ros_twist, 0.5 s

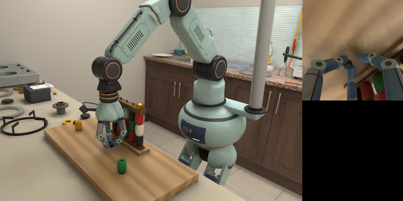R 517 7 59, -2 4 -100, -98 -17 2, 22, tips 0 -20 147, 22 13 146, -11 5 145. Base. Camera 908 625 450, -64 -70 -31, -74 67 4

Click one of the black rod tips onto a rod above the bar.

twist: {linear: {x: 0.023, y: 0.002, z: 0.060}, angular: {x: 0.00, y: 0.00, z: 0.50}}
gripper: {position: 0.007}
thumb: {thumb_x: 0.000, thumb_y: 0.000, thumb_z: 0.000}
index: {index_x: 0.000, index_y: 0.000, index_z: 0.000}
middle: {middle_x: 0.000, middle_y: 0.000, middle_z: 0.000}
cmd_vel: {linear: {x: 0.000, y: 0.000}, angular: {z: 0.000}}
